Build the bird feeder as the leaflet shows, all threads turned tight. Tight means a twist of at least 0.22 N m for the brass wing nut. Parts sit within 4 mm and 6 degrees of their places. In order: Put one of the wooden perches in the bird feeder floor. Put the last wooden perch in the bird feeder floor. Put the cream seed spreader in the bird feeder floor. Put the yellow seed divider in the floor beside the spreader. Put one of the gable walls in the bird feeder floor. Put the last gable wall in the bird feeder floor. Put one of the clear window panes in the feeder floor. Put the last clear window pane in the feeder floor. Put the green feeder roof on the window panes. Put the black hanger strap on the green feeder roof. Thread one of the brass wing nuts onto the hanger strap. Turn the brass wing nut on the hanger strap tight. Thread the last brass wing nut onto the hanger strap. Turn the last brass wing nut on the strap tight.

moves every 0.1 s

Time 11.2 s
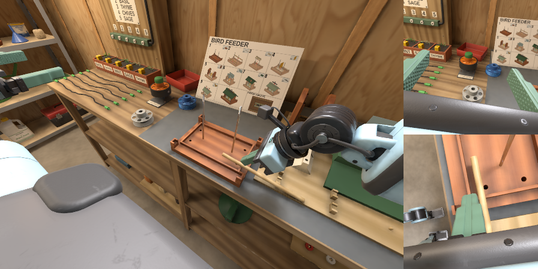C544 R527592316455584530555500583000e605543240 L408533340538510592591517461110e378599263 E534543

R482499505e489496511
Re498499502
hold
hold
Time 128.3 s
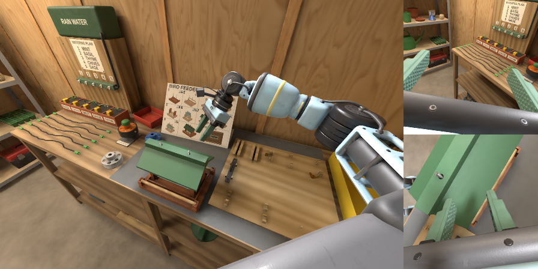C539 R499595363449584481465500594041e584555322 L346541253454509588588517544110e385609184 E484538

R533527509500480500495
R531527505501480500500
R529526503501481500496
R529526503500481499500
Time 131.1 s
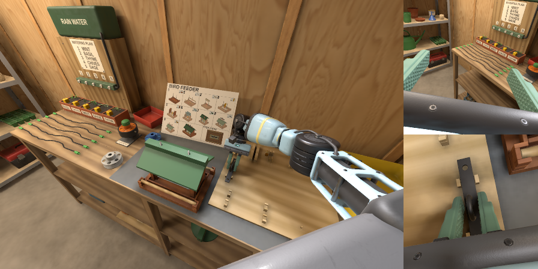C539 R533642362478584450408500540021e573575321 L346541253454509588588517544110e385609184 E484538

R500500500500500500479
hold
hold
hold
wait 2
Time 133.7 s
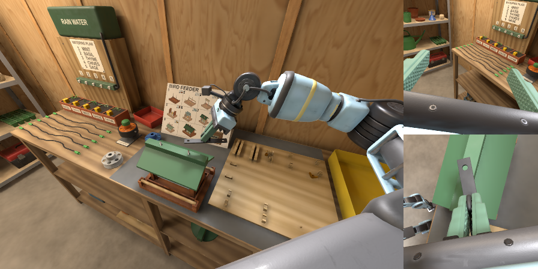C539 R498587349446584500500499600006e598550317 L346541253454509588588517544110e385609185 E484538

R458495489499519501500
R460500492500519501500
R464504495500518500500e470491510
R468506498500516500500e470492509
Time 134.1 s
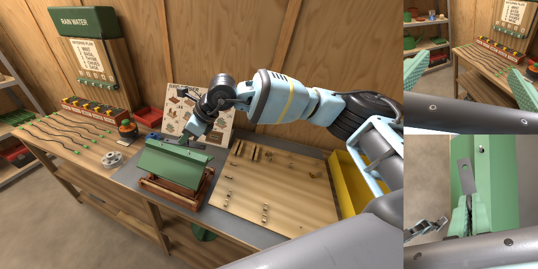C539 R483586345447584513524500597006e585546322 L346541253454509588588517544110e385609185 E484538

R474506500500513501500e475496507
R483505500500509501500
R492501500
R498500500500501500500
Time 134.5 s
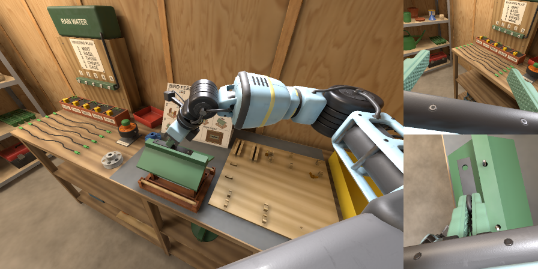C539 R473588345450584522540500592006e577545324 L346541253454510588588517544110e385609184 E484538

hold
hold
R500501507
R499502515
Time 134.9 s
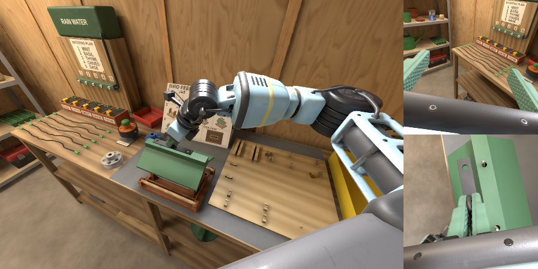C539 R473588346450584522540500592006e577545324 L346541253454509588588517544110e385609185 E484538

R499506520
R499510521501501500500
R499513513
R500512504
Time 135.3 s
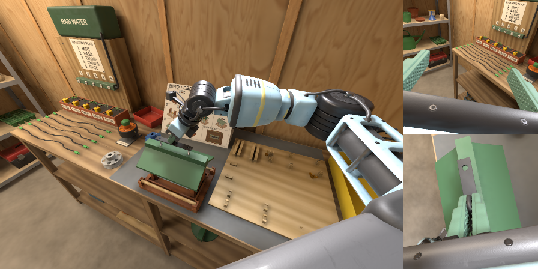C539 R472592353450584523541499591006e575548324 L346541253454509588588517544110e385609184 E484538

R500507500
hold
hold
hold
R500501500
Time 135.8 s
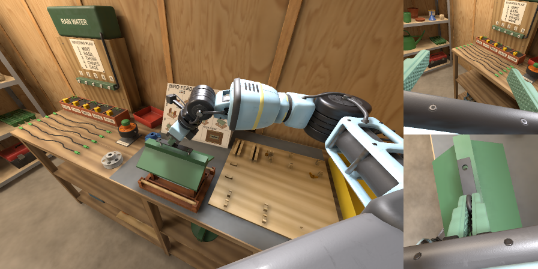C539 R472594354450583523541499591006e575549324 L346541253454509588588517544110e385609184 E484538

R500503500
R501505500
R500506500
R500505500
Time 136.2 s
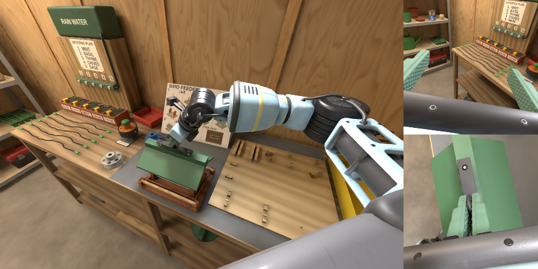C539 R472597353450583523541499591006e575550324 L346541253454509588588517544110e385609184 E484538

R500505501
R500505501500500499500
R500505500
R500505499
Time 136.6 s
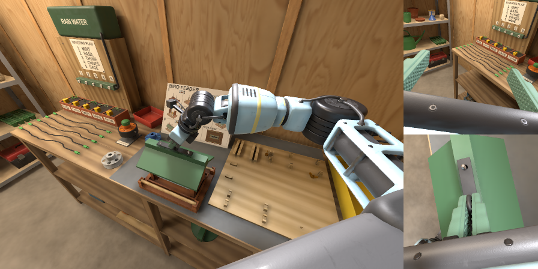C539 R472598354451584523541499591006e575551324 L346541253454509588588517544110e385609184 E484538

R500506500
R501504500
R501503500
R500500500
hold
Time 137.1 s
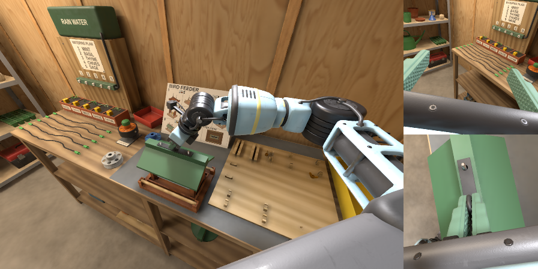C539 R472600354451584523541499591006e575551324 L346541253454509588588517544110e385609185 E484538

hold
hold
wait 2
R500500500500500500516
hold
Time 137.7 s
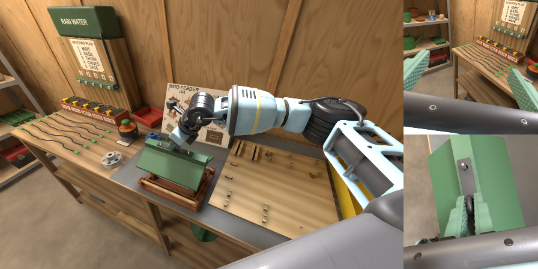C539 R472600354451584523541499591018e575551324 L346541253454509588588517544110e385609185 E484538

hold
hold
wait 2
R504490498
R509480497
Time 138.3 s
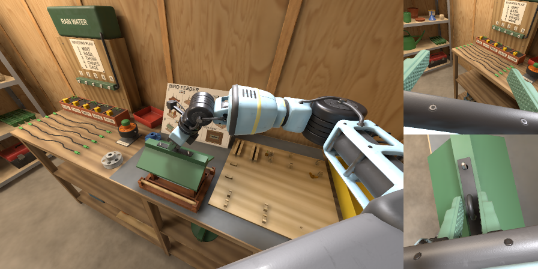C539 R473598353451584523541499591022e575551324 L346541253454509588588517544110e385609184 E484538

R518472497499500498500
R527471498497500495500
R539478502495499491500
R549491507494499487503
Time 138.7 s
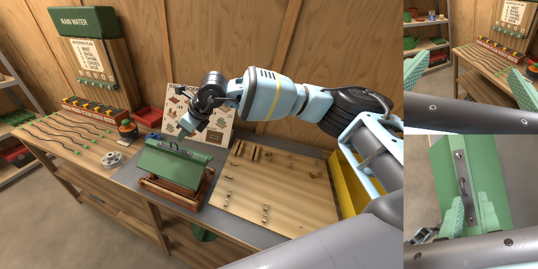C539 R485587353457588520540499591022e582544323 L346541253454509588588517544110e385609185 E484538

R553500511494500486500
R553507513494500487503
R550513515495500490500e520499493
R548519516496500493505e521503492
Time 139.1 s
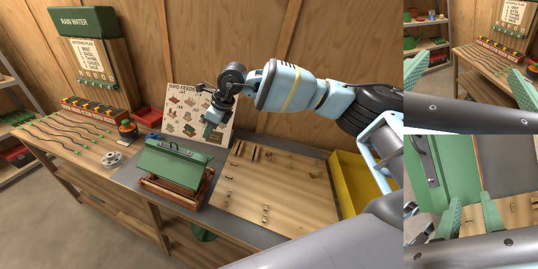C539 R507589358474596512540500592028e591542319 L346541253454509588588517544110e385609184 E484538

R546522517497500494500
R545523517498500495504
R545524517498500495500
R545523517498500495500
